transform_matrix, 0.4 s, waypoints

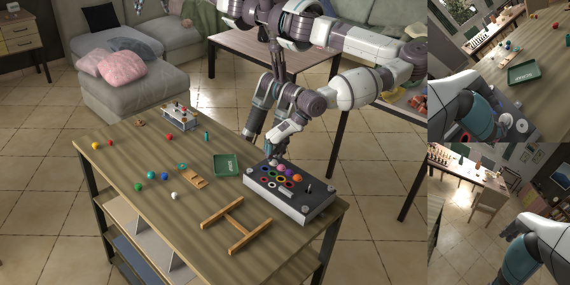R 419 -459 1312, -1 0 -100, 90 -44 -1, 119, tips 21 -14 152, 30 130 154, 6 130 155. L 505 492 990, 0 0 -100, -96 27 0, 11, tips 22 -35 153, 24 -78 155, 9 -55 93. Base. Camera 1390 1165 1862, -52 -61 -60, -76 65 0
right matrix: 0.437 0.899 -0.006 0.419 0.899 -0.437 0.004 -0.459 0.001 -0.007 -1.000 1.312; gripper: 0.119; thumb: 0.021 -0.014 0.152; index: 0.030 0.130 0.154; middle: 0.006 0.130 0.155
left matrix: -0.271 -0.962 0.002 0.505 -0.962 0.271 0.001 0.492 -0.002 -0.002 -1.000 0.990; gripper: 0.011; thumb: 0.022 -0.035 0.153; index: 0.024 -0.078 0.155; middle: 0.009 -0.055 0.093
base: 0.000 0.000 0.000

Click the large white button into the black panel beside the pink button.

right matrix: 0.437 0.899 -0.006 0.419 0.899 -0.437 0.004 -0.459 0.001 -0.007 -1.000 1.313
left matrix: -0.271 -0.963 0.003 0.505 -0.963 0.271 0.001 0.492 -0.002 -0.002 -1.000 0.989; gripper: 0.001; thumb: 0.022 -0.041 0.153; index: 0.024 -0.071 0.155
